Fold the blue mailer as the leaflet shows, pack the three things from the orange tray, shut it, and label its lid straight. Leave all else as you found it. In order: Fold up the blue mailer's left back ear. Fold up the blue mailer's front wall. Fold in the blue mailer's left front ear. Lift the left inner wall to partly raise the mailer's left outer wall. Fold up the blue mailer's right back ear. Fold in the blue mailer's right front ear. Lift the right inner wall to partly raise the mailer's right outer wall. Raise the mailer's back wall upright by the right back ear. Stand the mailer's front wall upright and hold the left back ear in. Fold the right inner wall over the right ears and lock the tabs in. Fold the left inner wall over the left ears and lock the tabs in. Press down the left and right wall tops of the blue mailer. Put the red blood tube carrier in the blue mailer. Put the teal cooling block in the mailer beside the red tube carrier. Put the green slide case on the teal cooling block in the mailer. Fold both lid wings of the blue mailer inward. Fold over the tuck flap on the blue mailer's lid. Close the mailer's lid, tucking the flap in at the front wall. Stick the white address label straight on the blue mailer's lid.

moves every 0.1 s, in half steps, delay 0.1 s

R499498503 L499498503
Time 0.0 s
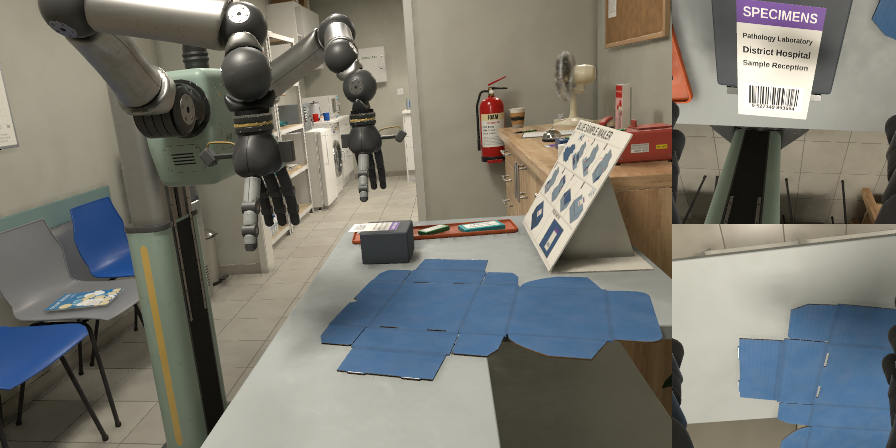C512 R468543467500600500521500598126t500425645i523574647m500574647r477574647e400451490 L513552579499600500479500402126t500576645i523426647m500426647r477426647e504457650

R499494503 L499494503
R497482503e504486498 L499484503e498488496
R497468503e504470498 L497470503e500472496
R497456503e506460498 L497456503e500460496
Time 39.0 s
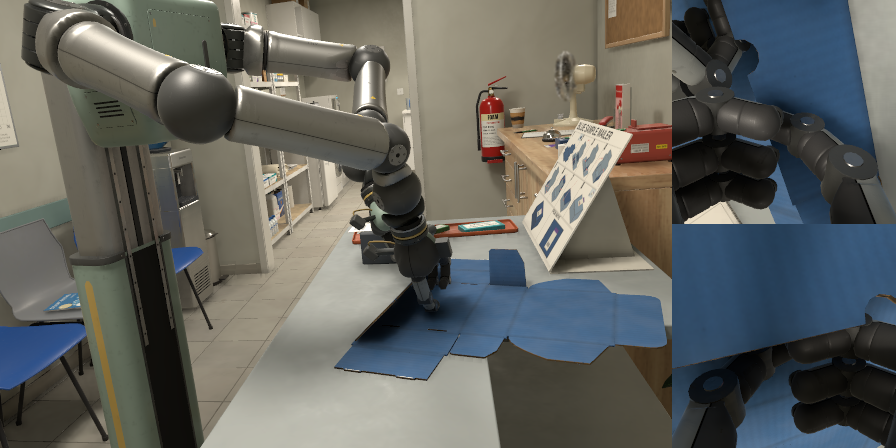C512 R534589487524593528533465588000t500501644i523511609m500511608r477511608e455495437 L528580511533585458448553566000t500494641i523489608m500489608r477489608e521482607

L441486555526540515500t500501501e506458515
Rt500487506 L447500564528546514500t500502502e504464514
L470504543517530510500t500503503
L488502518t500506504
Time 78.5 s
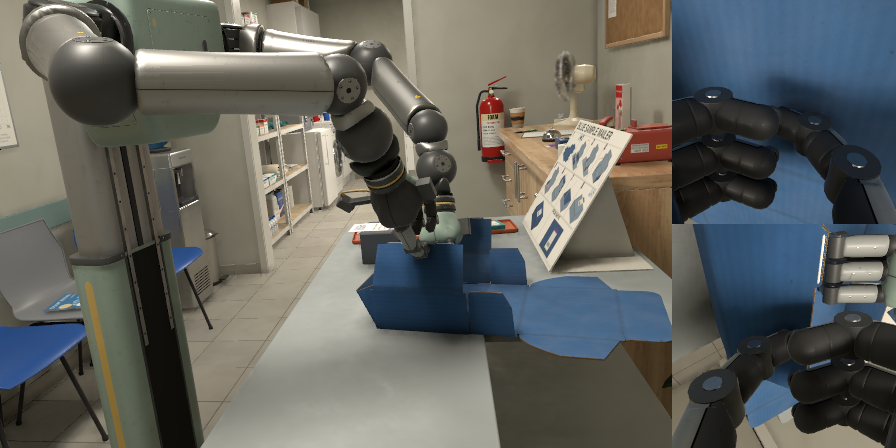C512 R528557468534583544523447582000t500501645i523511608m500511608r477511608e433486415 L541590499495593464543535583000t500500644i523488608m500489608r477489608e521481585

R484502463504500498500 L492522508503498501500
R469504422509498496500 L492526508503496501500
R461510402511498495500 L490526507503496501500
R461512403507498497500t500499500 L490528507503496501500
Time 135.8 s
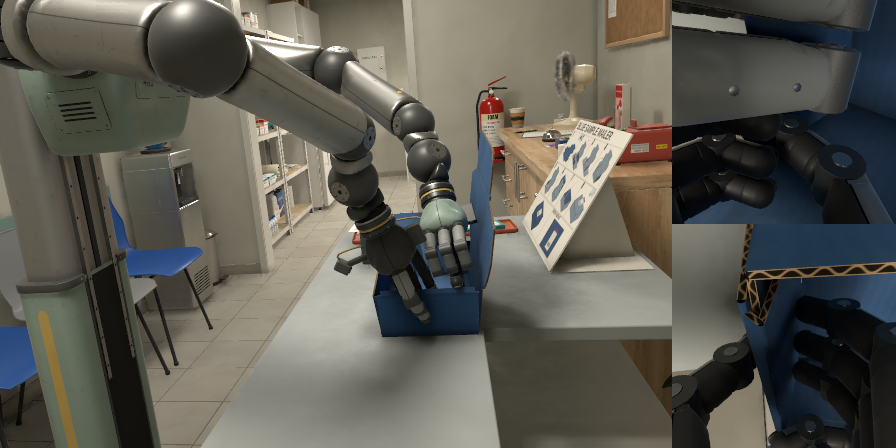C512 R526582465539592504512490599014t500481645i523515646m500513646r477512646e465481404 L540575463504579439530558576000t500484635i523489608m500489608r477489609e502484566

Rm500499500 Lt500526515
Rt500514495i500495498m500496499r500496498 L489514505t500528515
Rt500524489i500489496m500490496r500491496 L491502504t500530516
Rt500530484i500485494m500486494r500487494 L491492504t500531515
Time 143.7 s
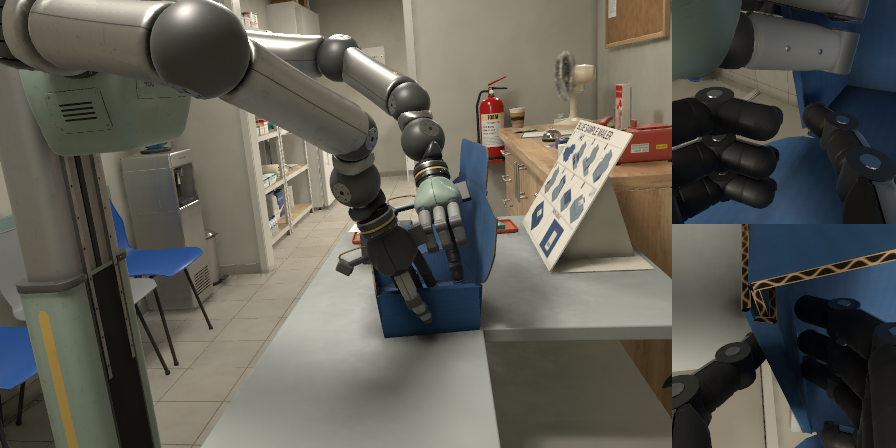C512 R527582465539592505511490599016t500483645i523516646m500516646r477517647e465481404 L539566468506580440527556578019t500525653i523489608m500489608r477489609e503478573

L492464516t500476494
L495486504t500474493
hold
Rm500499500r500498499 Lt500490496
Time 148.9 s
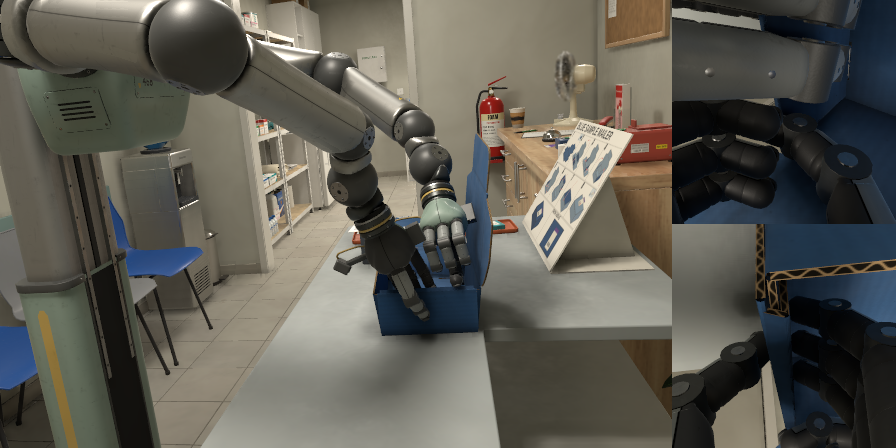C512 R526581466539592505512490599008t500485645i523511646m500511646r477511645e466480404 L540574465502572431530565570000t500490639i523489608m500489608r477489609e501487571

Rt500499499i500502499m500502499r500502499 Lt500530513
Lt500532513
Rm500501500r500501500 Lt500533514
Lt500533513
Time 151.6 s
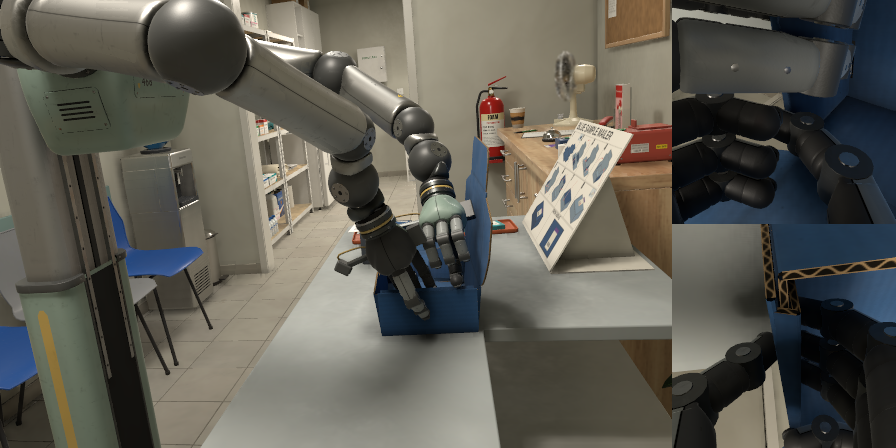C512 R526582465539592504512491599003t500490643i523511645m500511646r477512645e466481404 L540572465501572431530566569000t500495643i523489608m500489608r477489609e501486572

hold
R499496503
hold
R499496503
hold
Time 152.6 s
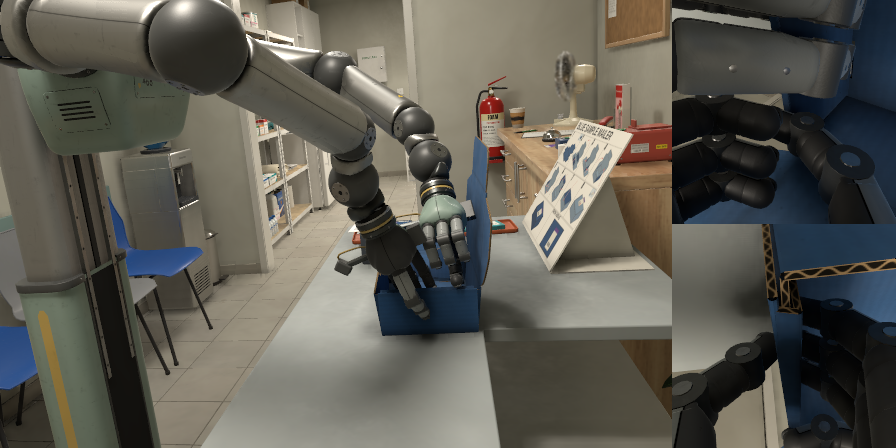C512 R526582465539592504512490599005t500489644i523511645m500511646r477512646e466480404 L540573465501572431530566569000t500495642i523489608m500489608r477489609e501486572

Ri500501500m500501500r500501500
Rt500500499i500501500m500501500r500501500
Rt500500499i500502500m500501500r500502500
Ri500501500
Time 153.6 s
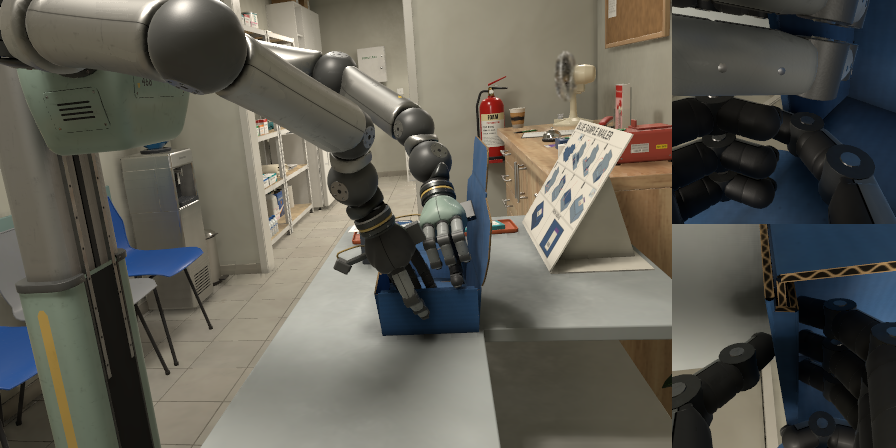C512 R526581465539592504512490599009t500486643i523513646m500514647r477514646e466480404 L540573465502572431530566569000t500495642i523489608m500489608r477489609e501486572

R502502499t500502500
Rt500501500
hold
R499502498
R500502496
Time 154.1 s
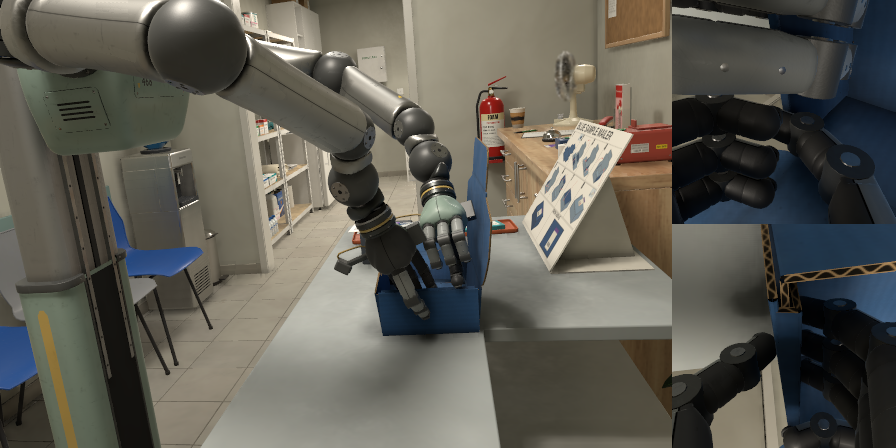C512 R526582465539592504512490599009t500487643i523513646m500514647r477514646e466480404 L540573465502572431530566569000t500495642i523489608m500489608r477489609e501486572

R500502494
R499502492
R499504492
R500506494r500498499 L496532506
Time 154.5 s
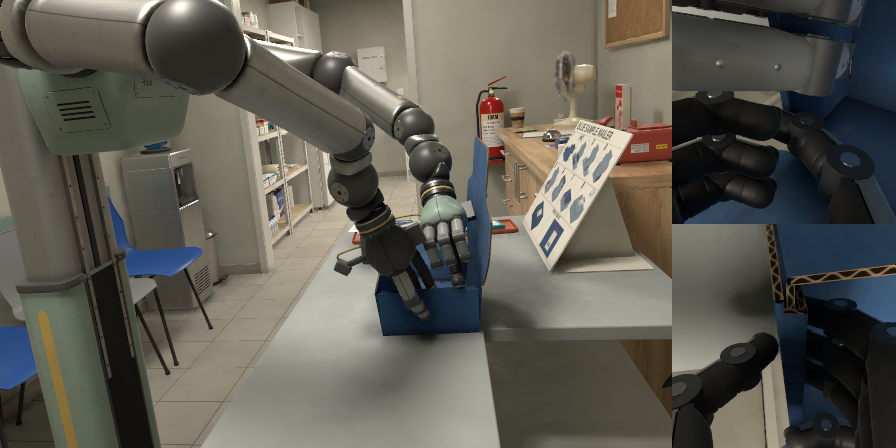C512 R526582465539592505512490599009t500487643i523514646m500514647r477515646e465481403 L540573465502572431530566569000t500495642i523489608m500489608r477489609e501486572

R500508494i500499499
R500508494m500499499
R500508494i500498499r500497499
hold
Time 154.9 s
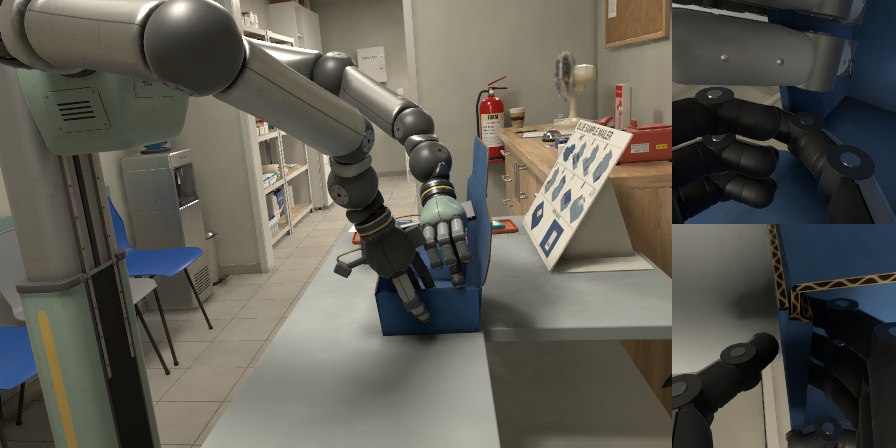C512 R526582464539592505511490599010t500487643i523514646m500515647r477515646e465481403 L540573465502572431530566569000t500495642i523489608m500489608r477489609e501487572

Rr500496499
Ri500497499 Lt500535511
hold
R497500497507496501500t500496500i500500499m500502499r500499499
R490492498523488499500t500493501i500504500m500505500r500502500 L496530506
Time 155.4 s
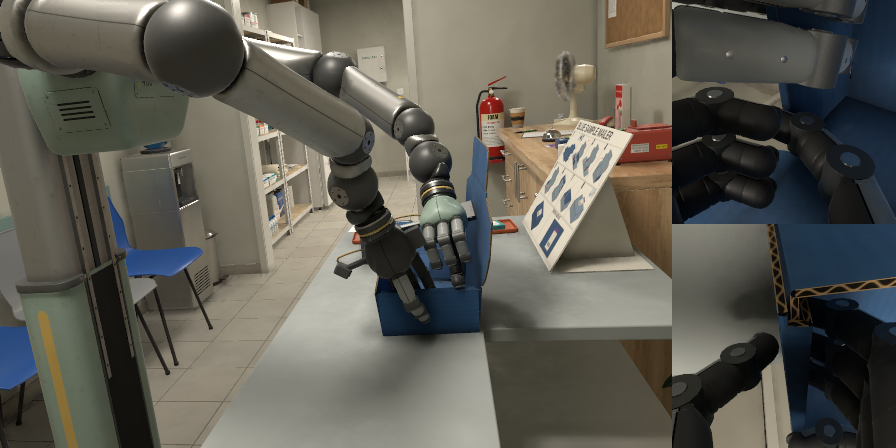C512 R526583464539592505511490599010t500487643i523514645m500515646r477515646e465481403 L540573465502572431530566569000t500495642i523489608m500489608r477489609e501487572

R480478500537482495500t500493502i500505501m500506500r500504500 L496528506
R473460498544480492500t500494502i500505502m500504501r500504501
R470446495543484495500t500496501i500503501r500504501 L495526504t500535511
R474438489536494502500e437476448 L496528506t500535511
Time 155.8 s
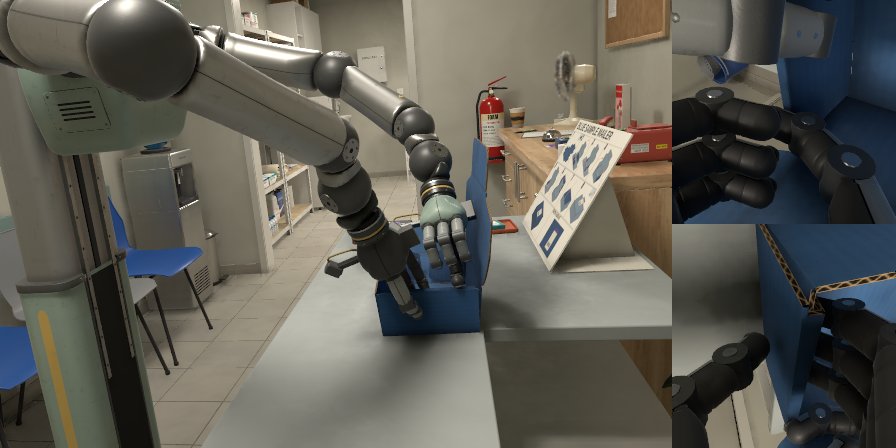C512 R522578465540587530500467594021t500481644i523518646m500520646r477518646e452481391 L540573465502572431530566569000t500496643i523489608m500489608r477489609e501486572

R483442479530506515500 Lt500535510
R493462464532520534500
R501476450535530548500 Lt500534510
R503484446538534554500
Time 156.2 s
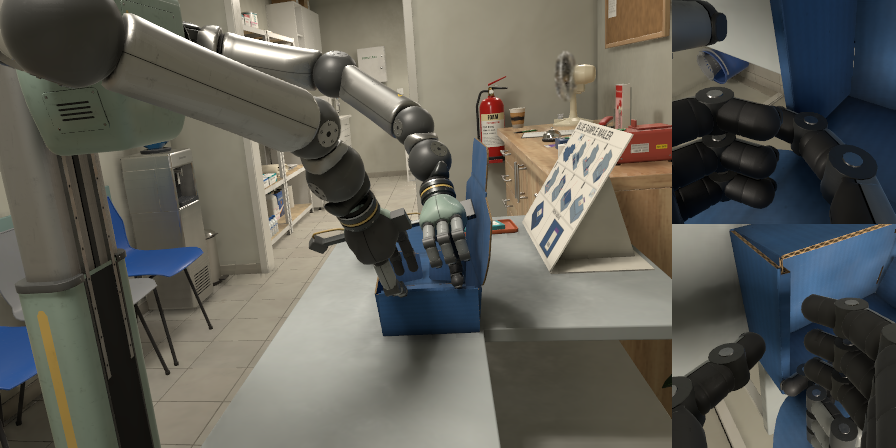C512 R518566461532581550509445583024t500479645i523520646m500520647r477520646e442476382 L540572465502572431530565569000t500497644i523489608m500489608r477489609e501486572

R505490455538534554500
R508500468535532552500
R513510479536532554500
R517520489538534554500
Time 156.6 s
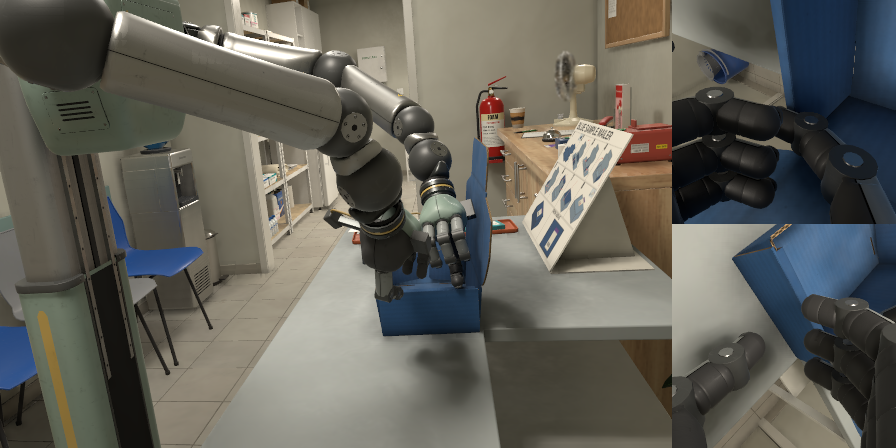C512 R518564451516574566552437558024t500479645i523520646m500520647r477520646e441478382 L540572465502572431530565570000t500497644i523489608m500489608r477489609e501486572

R518526497537534552500 Lt500533510
R519534505536534554500
R522538510535532552500
R523540514536532550500
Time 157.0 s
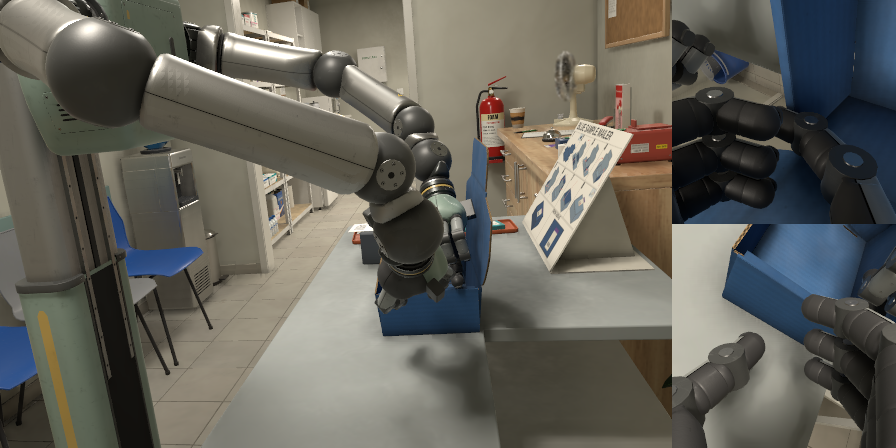C512 R522569450507557582586455524024t500479645i523520646m500520647r477520646e448488389 L540572465502572431530565570000t500497644i523489608m500489608r477489609e501486572

R522542517537534552500e529564557
R522542517534534551500e525564563
R516536513529528542500e521556561
R509518507516516522500
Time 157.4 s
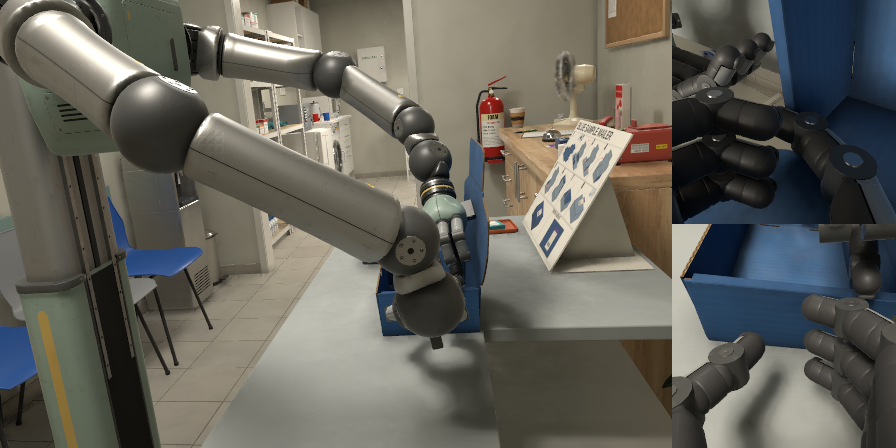C512 R527577453510536593599490493024t500479645i523520646m500520647r477520646e455501402 L540572465502572431530565570000t500497644i523489608m500489608r477489609e501486572

hold
R500500500 Lt500532509
hold
Rt500496501i500504501m500503501r500503501
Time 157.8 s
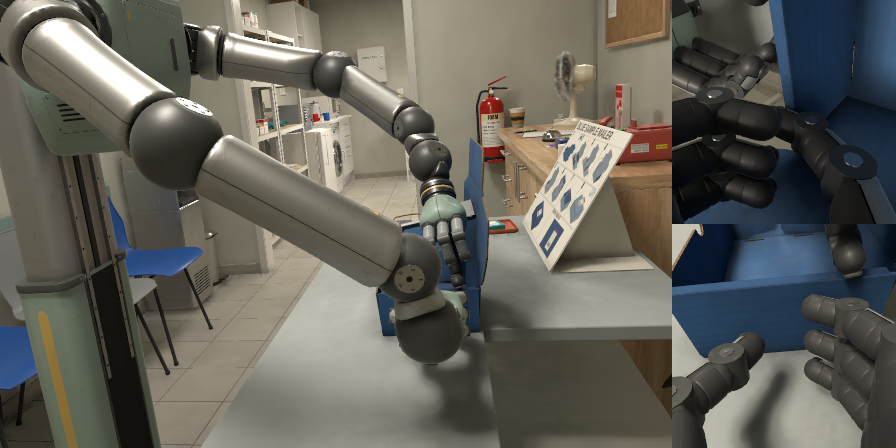C512 R528579454514530594599500486024t500479645i523520646m500520647r477520646e456505406 L540572465502572431530566569000t500498644i523489608m500489608r477489609e501486572

Rt500477504i500523504m500522504r500522504 Lt500532510
Rt500448498i500546501m500545501r500546501
Rt500433486i500562490m500562490r500562490
Rt500441479i500552485m500552485r500552485
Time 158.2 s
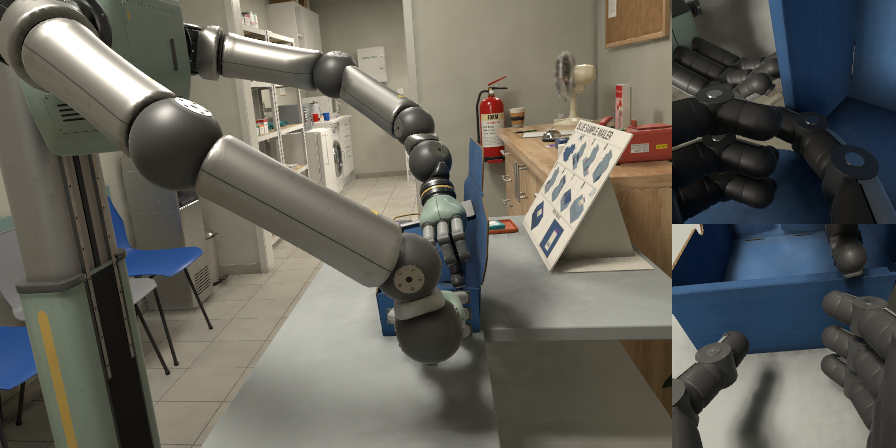C512 R528579454514530594599500486064t500459648i523541651m500541651r477541651e456505406 L540572465502572431530566569000t500498643i523489608m500489608r477489609e501486572

Rt500461480i500534485m500540481r500540481
Rt500479486i500523486m500523486r500523486
Rt500489492m500512491r500512491
Rt500495495i500507494
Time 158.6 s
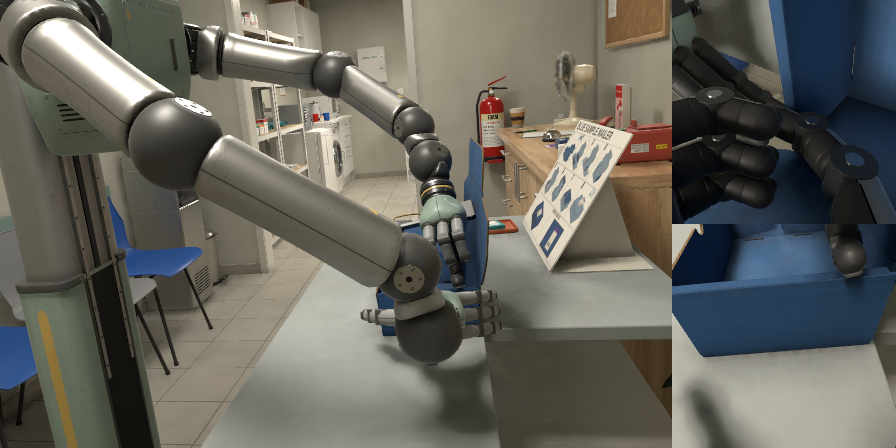C512 R528579454514530594599500486126t500404631i523595634m500598633r477598633e456505406 L540572465502572431530566569000t500498643i523489608m500489608r477489609e501486572

Rt500497496
R502502510
R503508527498498501500
R504512542 Lt500533510
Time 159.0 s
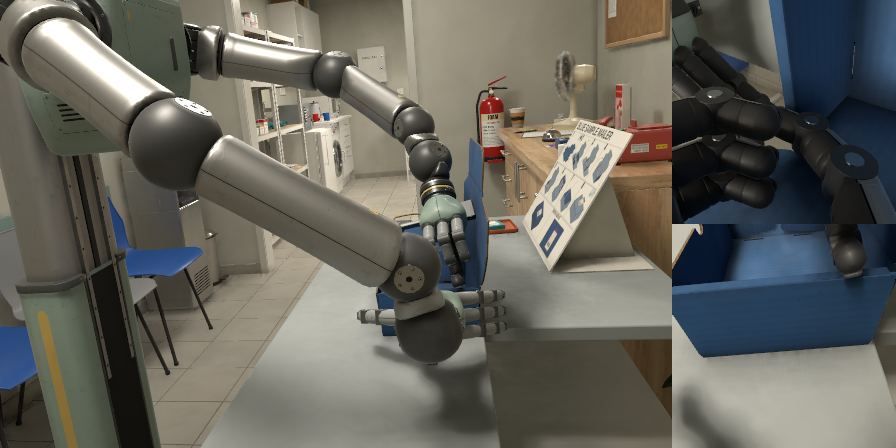C512 R528579454514531594599499486126t500399625i523602629m500602629r477602629e456505406 L540572465502572431530566569000t500498643i523489608m500489608r477489609e501486572

R507512547500498500500
R505512543
R502510532
R501508523
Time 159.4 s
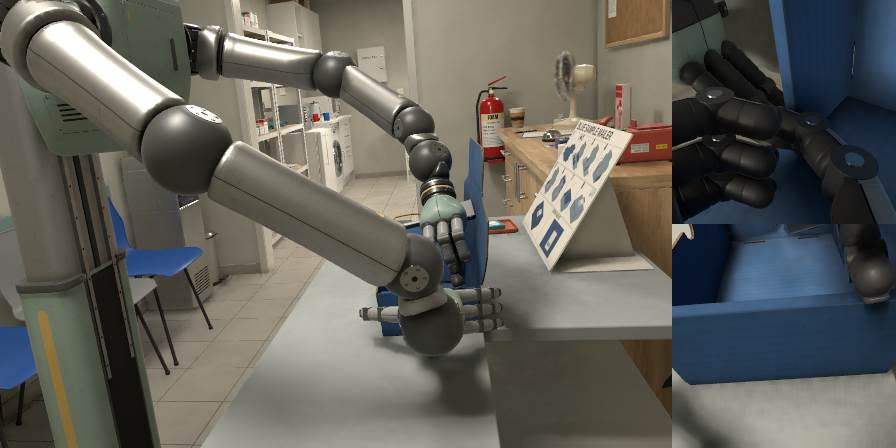C512 R530582464512531594599500487126t500399625i523602629m500603629r477602629e457508410 L540572465502572431530566569000t500498644i523489608m500489608r477489609e501486572

R503506516
R504504514
R501502508
hold
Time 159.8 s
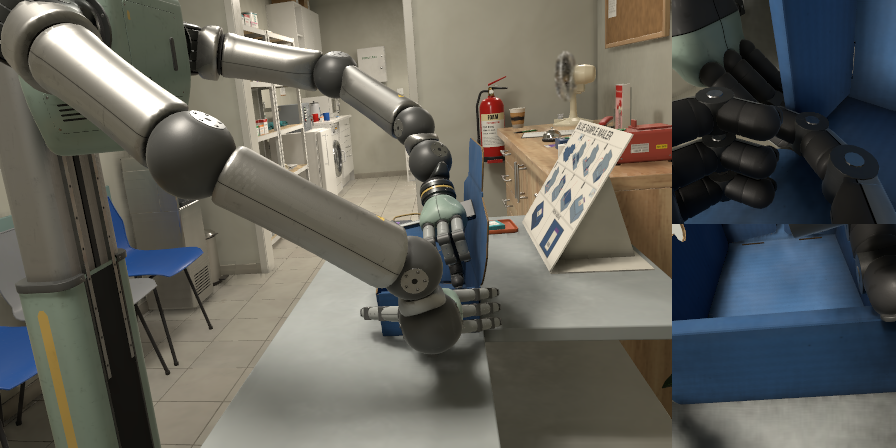C512 R530584467512531594599500487126t500399625i523602629m500603629r477602629e458509412 L540572465502572431530566569000t500498644i523489608m500489608r477489609e501486572

hold
hold
R502502504t500502502i500496502m500496502r500496502
R500502506t500504504i500494504m500494504r500494504
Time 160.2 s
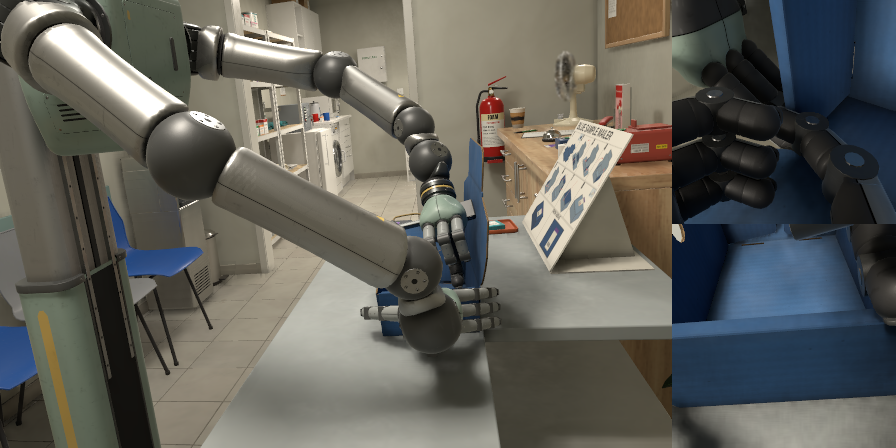C512 R530584468512531594599499487126t500399625i523601629m500602629r477602629e458509412 L540572465502572431530566569000t500498644i523489608m500489608r477489609e501486572

Ri500494504r500494504
Ri500501499m500494503r500494503
Rt500504504m500495503r500495503
Rm500495503r500495503 Lt500534510
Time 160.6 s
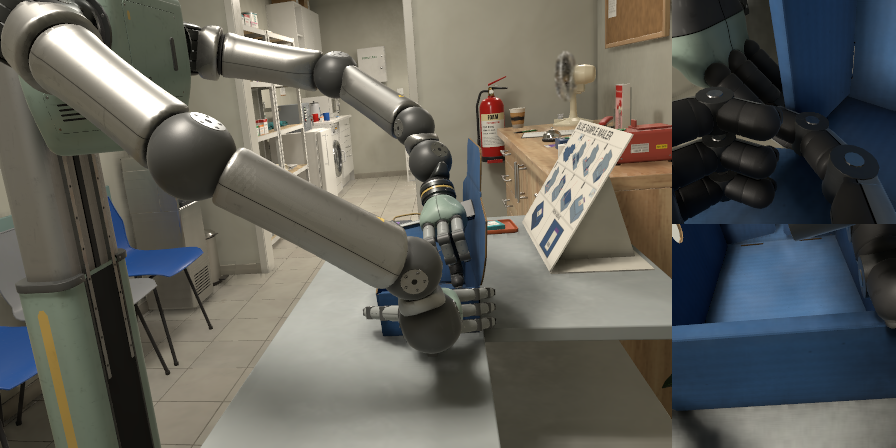C512 R530584468512531594599500487126t500402629i523597632m500595633r477594634e458509412 L540572465502572431530566569000t500498644i523489608m500489608r477489609e501486572

Rt500504503i500501499m500495503r500495503
Rt500505504m500496503r500496503
Rm500499501r500495504
Rt500499499r500496503
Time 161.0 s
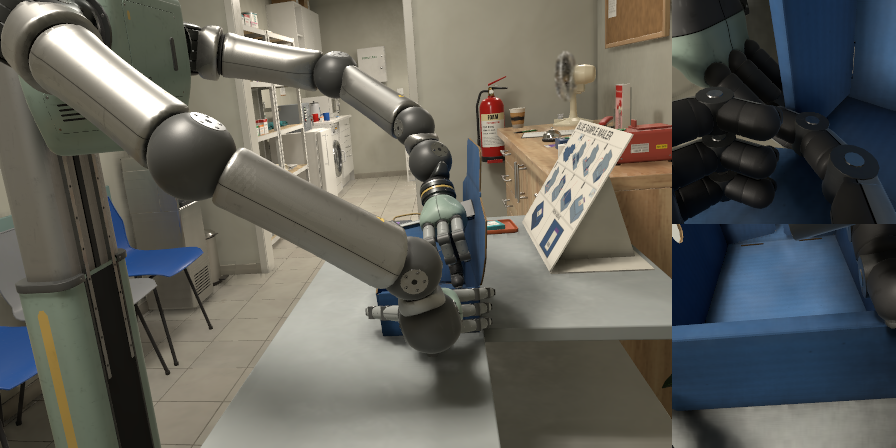C512 R530584468512531594599500487126t500406632i523597632m500591636r477589637e458509412 L540572465502572431530566569000t500498644i523489608m500489608r477489609e501486572

Rr500495503
Rt500504503i500497502m500495503r500497501
hold
Rr500498501
hold
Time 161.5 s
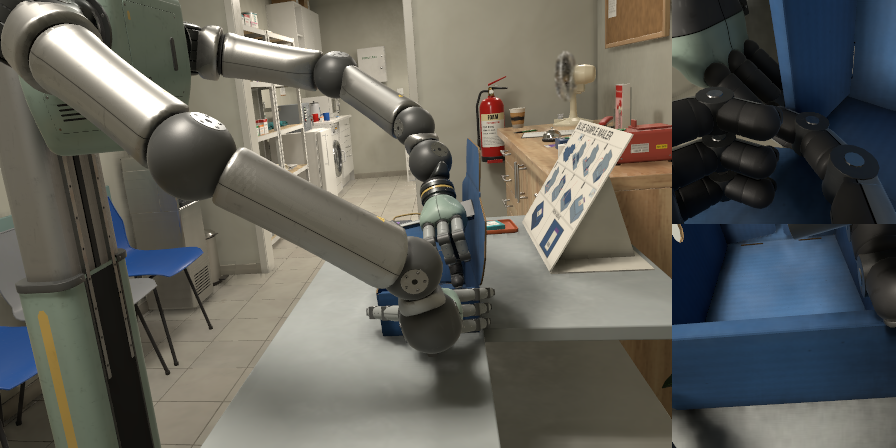C512 R530584468512531594599499487126t500407633i523596633m500590636r477587638e458509412 L540572465502572431530566569000t500498644i523489608m500489608r477489609e501486572

Rt500503502r500497502
hold
Rt500502501r500496502 L497528508
hold
L498526505
hold
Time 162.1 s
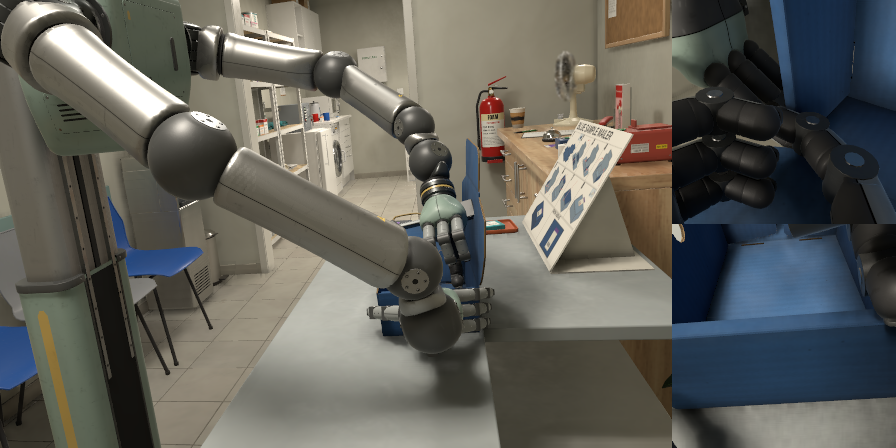C512 R530584468512531594599500487126t500408633i523596633m500590637r477587639e458509412 L540572465502572431530566569000t500498644i523489608m500489608r477489609e501486572

L498524505
hold
L499522507
hold
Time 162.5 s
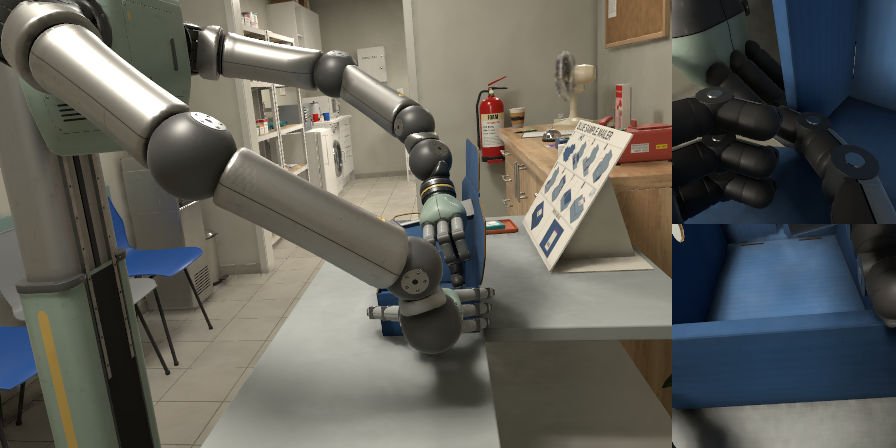C512 R530584468512531594599499487126t500407633i523596633m500590637r477586639e458509412 L540572464501573431529565570000t500499644i523489608m500489608r477489609e501486572

L498522505
L498520505
Lt500531509
L500520506t500530508
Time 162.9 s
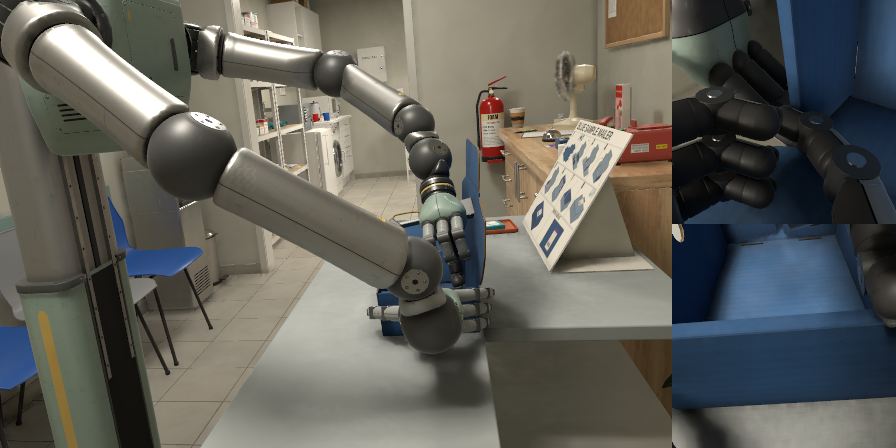C512 R530584468512531594599499487126t500407633i523595633m500590637r477586639e458509412 L540572464501573431529565570000t500501645i523489608m500489608r477489609e501486572

hold
L500520506t500529508
Rt500501501r500496502 Lt500528508
hold
Rm500498501 Lt500527507
Ri500499501 Lt500526507
hold
Lt500525507
Lt500524507
hold
Rm500499501r500498502 Lt500523507
Rt500501500i500499500r500499500
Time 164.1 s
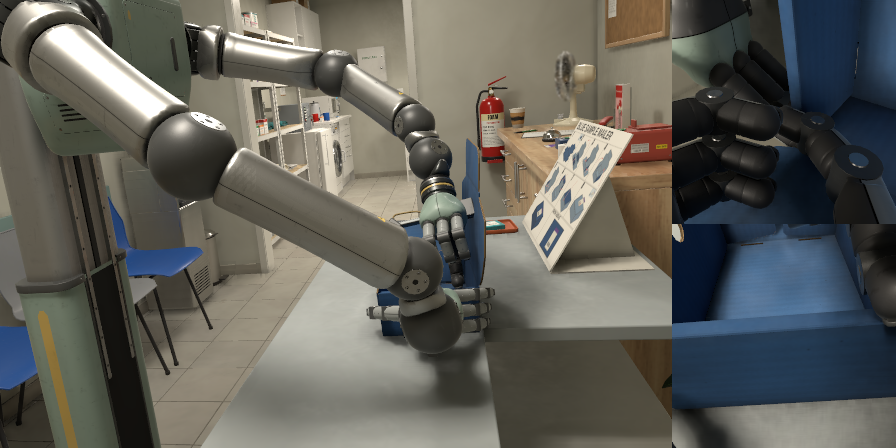C512 R530584468512531594599499487126t500407633i523595633m500590637r477586638e458509412 L540572464501573431529565570000t500501645i523489608m500489608r477489609e501486572

Rt500499500i500501500m500500499r500500499 Lt500522508
Rt500499499i500501499m500500499r500500499
Rt500498499i500502499m500501499r500501499
Rt500499498i500501499m500502499r500501499 Lt500522508
Rt500496497i500504498m500504498r500504498
Rt500495496i500505497m500507496r500508496 Lt500522507
Rt500496497i500505497m500507496r500510495 Lt500521507
Ri500501499r500508496
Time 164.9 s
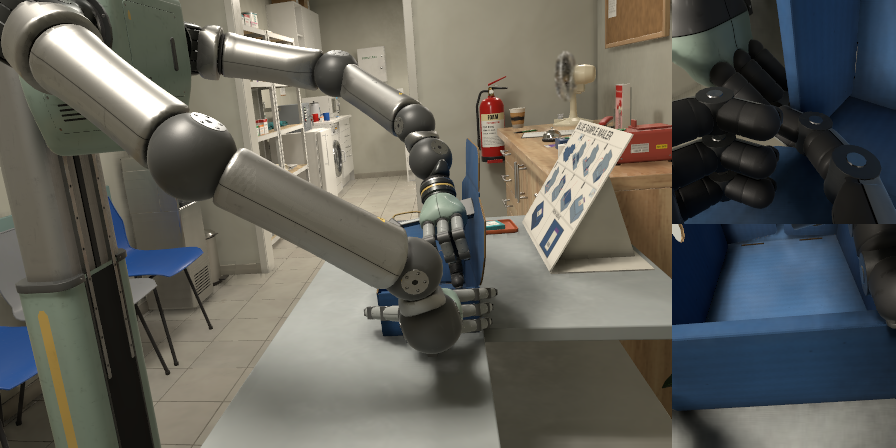C512 R530584468512531594599500487126t500403630i523601630m500594634r477591635e458509412 L540572464501573431529565570000t500501645i523489608m500489608r477489609e501486572

Rr500504497
R499496498t500499499
R498494496i500499501
R498494494i500498502 Lt500521507
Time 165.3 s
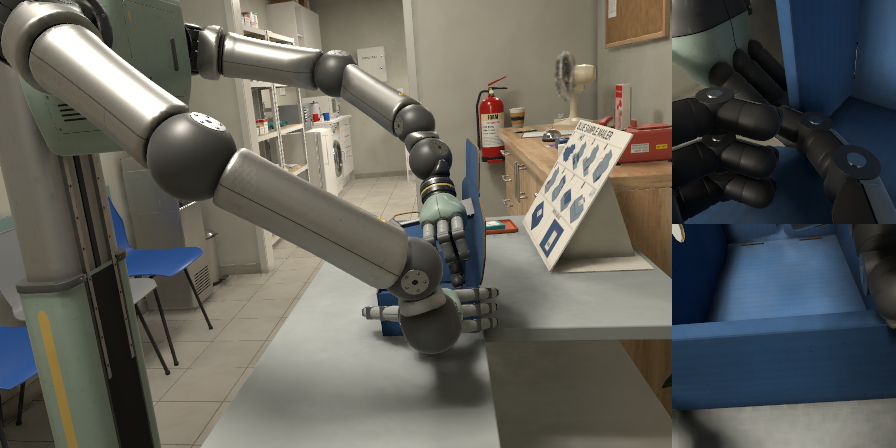C512 R530584468512531594599500487126t500401628i523602629m500599631r477598631e457509412 L540572464501573431529565570000t500500645i523489608m500489608r477489609e501486572

R498494494i500497502
Lt500520507
hold
hold
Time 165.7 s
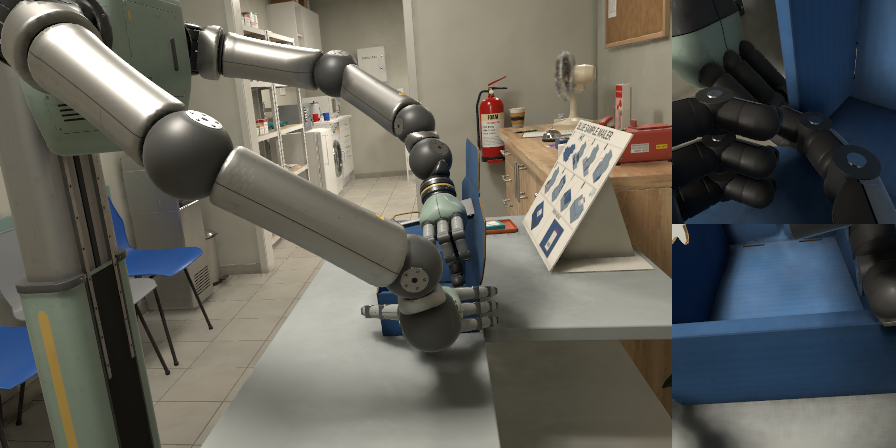C512 R530583467512531594599500487126t500400628i523599631m500599631r477598631e457509411 L540572464501573431529565570000t500500645i523489608m500489608r477489609e501486572

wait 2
R499498503
R497498503 Lt500520507
hold
Lt500519507
hold
Rt500502502i500498501m500498501r500498501
Rt500506505i500495503m500494503r500494503
Ri500495503r500494503
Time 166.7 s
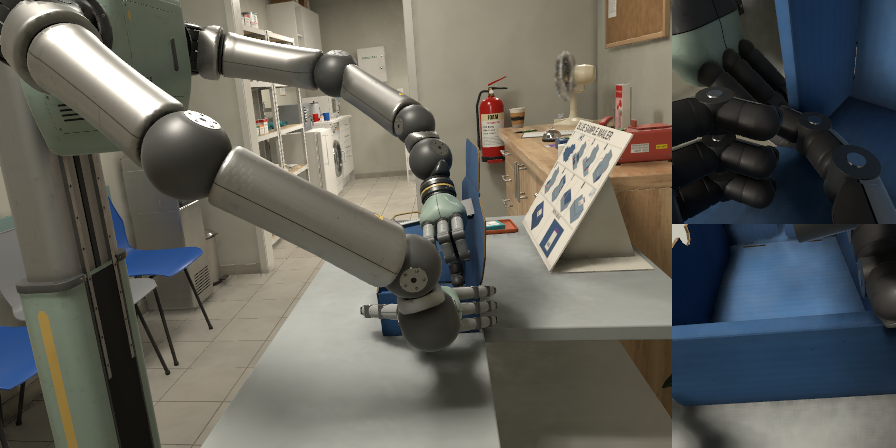C512 R529583467512531594599500487126t500401628i523598632m500598632r477596632e457509410 L540572464501573432529565570000t500500645i523489608m500489608r477489609e501486572

Rt500506505i500495503m500494504r500495504
Rt500505504i500501500m500494504r500494504
Rt500505504i500501499m500495504r500495504
Rt500505504m500495504r500494504
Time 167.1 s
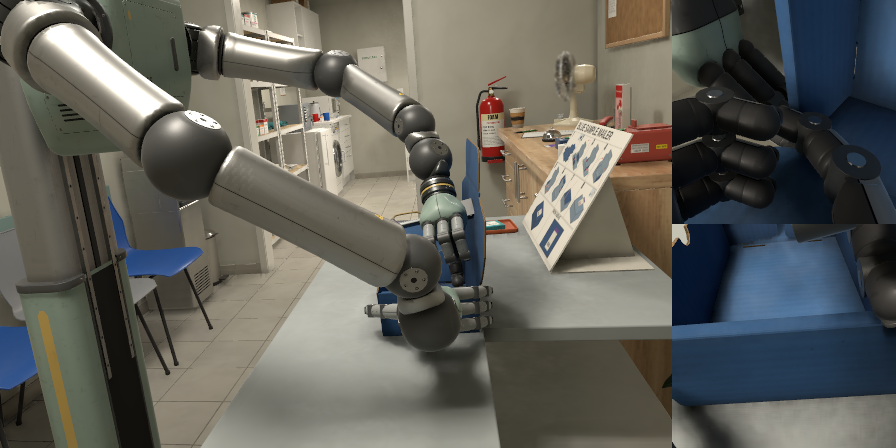C512 R530583467512531594599500487126t500407633i523595633m500591636r477590636e457509410 L540572464501573432529565570000t500500645i523489608m500489608r477489609e501486572

Rt500505503i500501499m500499500r500495503 Lt500519507
Ri500498501m500496502r500497501
Rt500515508i500493505m500490505r500492504
Rt500526511i500487508m500483508r500485507
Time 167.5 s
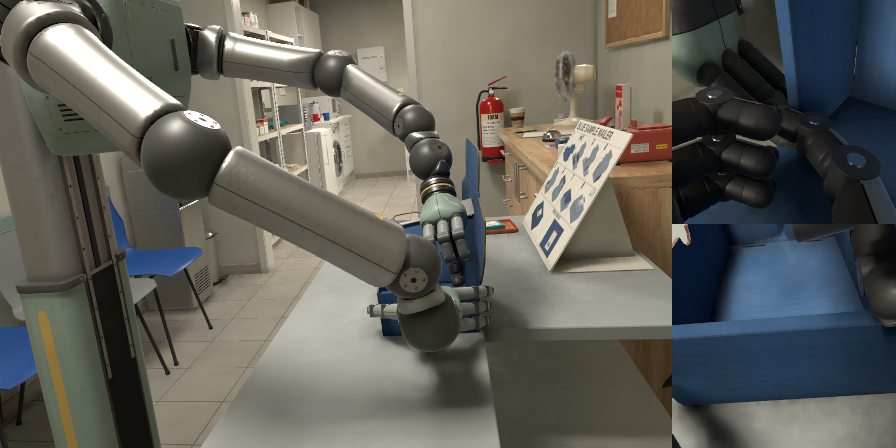C512 R530583467512531594599499487126t500411636i523595633m500590637r477587638e457509410 L540572464501573432529565570000t500500645i523489608m500489608r477489609e501486572

Rt500530512i500486508m500481509r500482508 Lt500518507
Rr500482508
Rt500528510m500482508r500481508
hold
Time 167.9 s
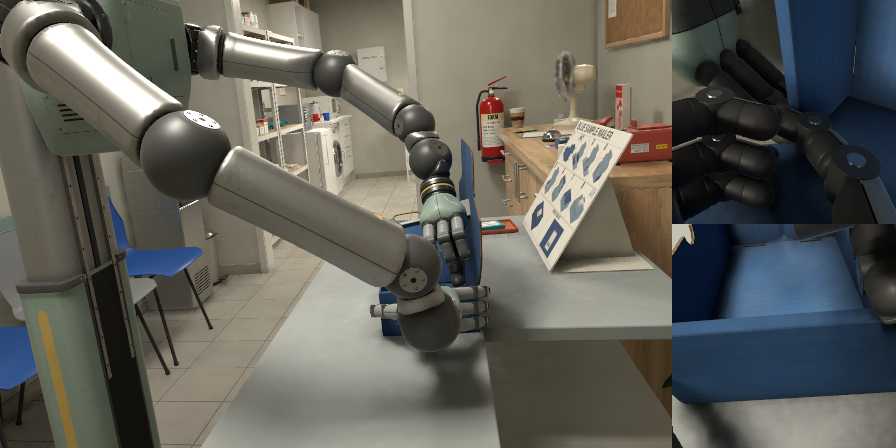C512 R529583467512531594599499487126t500415638i523590636m500587638r477586639e457509410 L540572465501573432529565570000t500500644i523489608m500489608r477489609e501486572

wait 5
Ri500490505m500481508r500480508
hold
hold
L498518505
L498520505
L497522503
L497524503
L497524503
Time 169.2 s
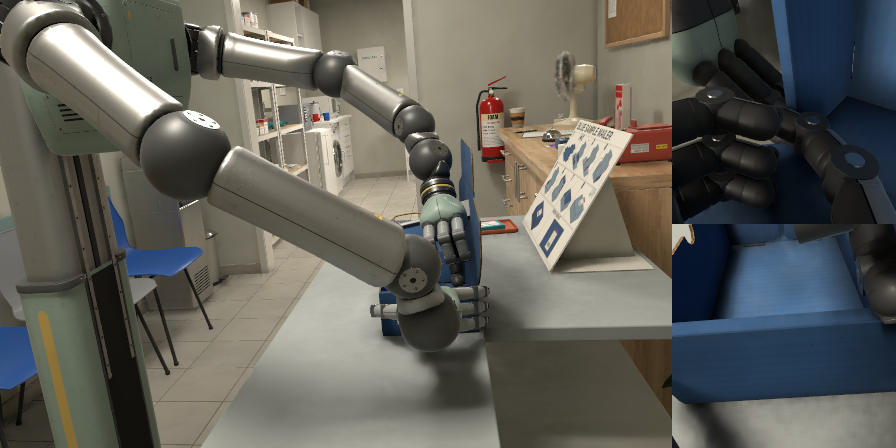C512 R529583467513531594599499487126t500415638i523589636m500587638r477585639e456509410 L540572465502573432529565570000t500498644i523489608m500489608r477489609e501486572

Rt500527510i500492504m500480508r500479508 L496526502
L496526502t500521509
L496528502t500523509
hold
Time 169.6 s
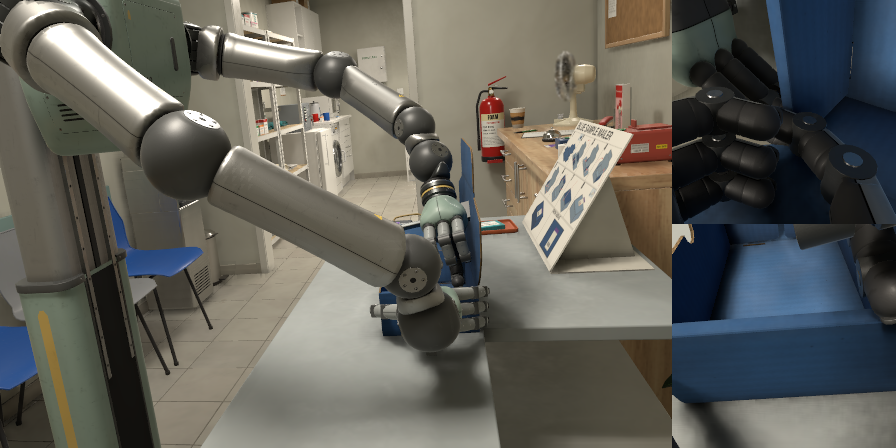C512 R529583467513531594599499487126t500414638i523589636m500586638r477585639e457509410 L540573465502573432529565570000t500496643i523489608m500489608r477489609e501486572

Lt500525510
Lt500526510
Lt500527510
Lt500528510
Lt500529510
Rt500526510m500480509r500478509 Lt500530510
Lt500531510
Lt500532510
Lt500532510
R500500506501498502500 Lt500532510
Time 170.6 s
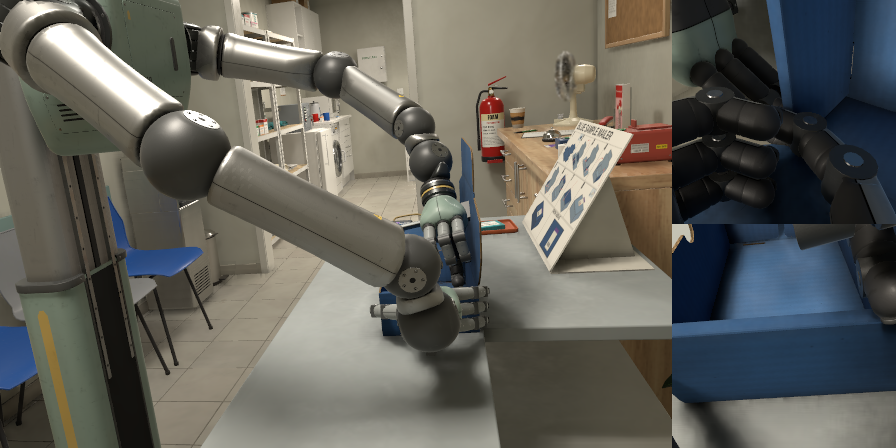C512 R529583467513531594599499487126t500414638i523589636m500587638r477585639e457509410 L540573465502573431530565570000t500497643i523489608m500489608r477489609e501486571

Lt500532510
Lt500532510
Lt500533510
L497526503
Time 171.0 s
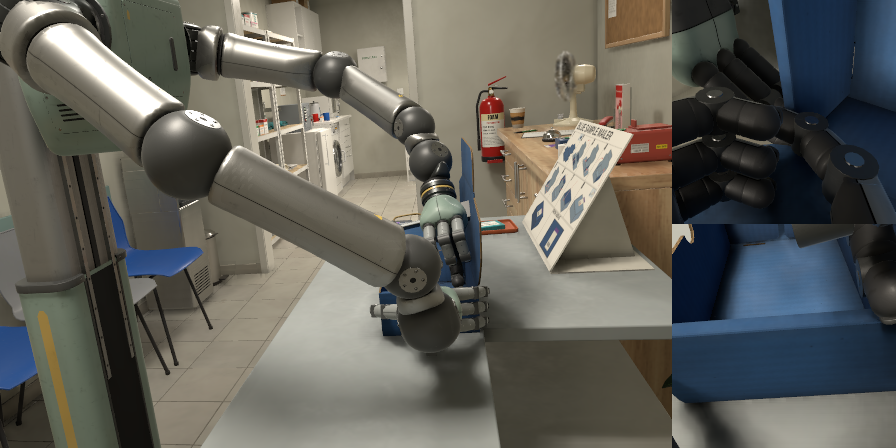C512 R530583467513531594599500487126t500414638i523589636m500586638r477585639e457509411 L540573464502573431530565570000t500497643i523489608m500489608r477489609e501486571

L497522503
L497520503e500502489
L497520503
Rt500525510i500494504m500479509r500477509 L499520503
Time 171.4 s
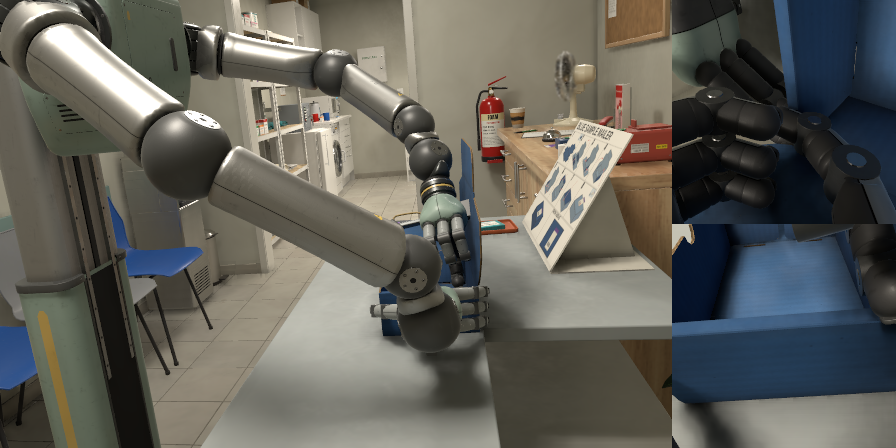C512 R530583467513531594599499487126t500414638i523589636m500586638r477585639e457509411 L540572464501573431529565570000t500500644i523489608m500489608r477489609e501486571

L500520504
L500518504
L500518504
L500518504t500528508
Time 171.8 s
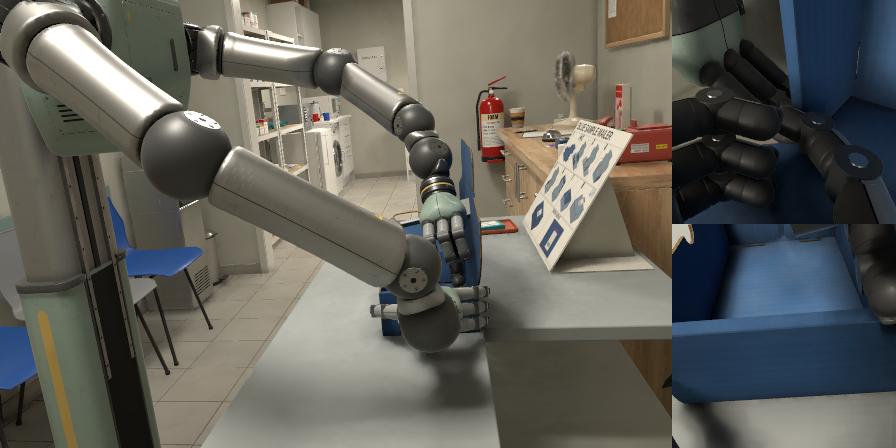C512 R530583467513531594599499487126t500414637i523589636m500586639r477585640e457509410 L540571464501573431529565570000t500502646i523489608m500489608r477489609e502485571

L500518504t500526508
L500516506
Lt500524507
L502516506
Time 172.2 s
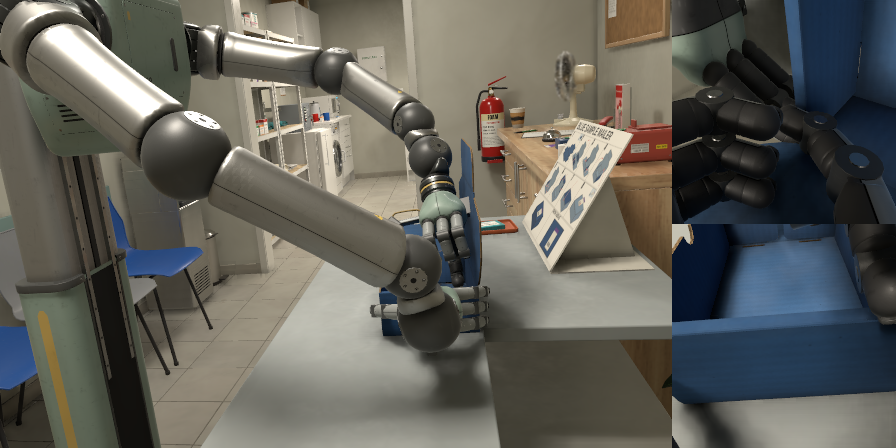C512 R530583467513531594599499487126t500414637i523589636m500586639r477585640e457509410 L539571464501573432529565570000t500504647i523489608m500489608r477489609e502485571

L502516506t500522506
L502514506t500521506
Lt500520506
Ri500495503 L502512506t500519506
Lt500518506
L502510506t500517505
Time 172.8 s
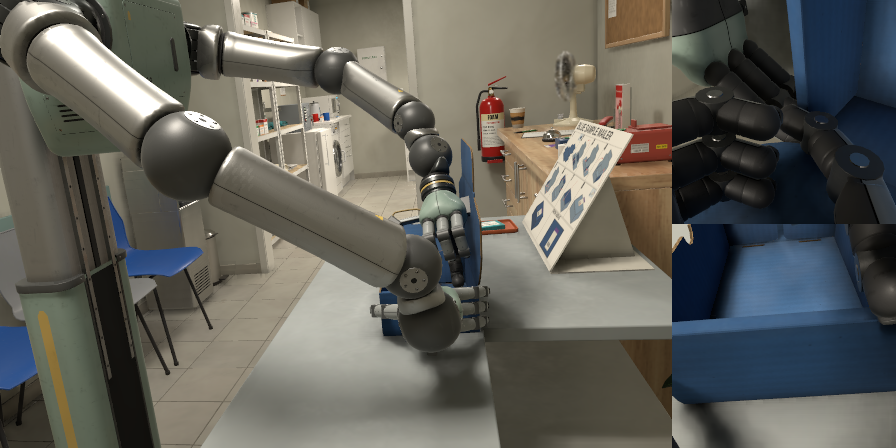C512 R530583467513531594599499487126t500414637i523589636m500586639r477585640e457509410 L539571464501573432529565570000t500505647i523489608m500489608r477489609e502484571

Lt500516505
Lt500515505
Lt500514505
Lt500513504
Lt500512504
Lt500511504
Lt500510504
Ri500496502r500476508 Lt500509503
Lt500509503
Lt500508503
L500504504t500507503
L499500503t500507503
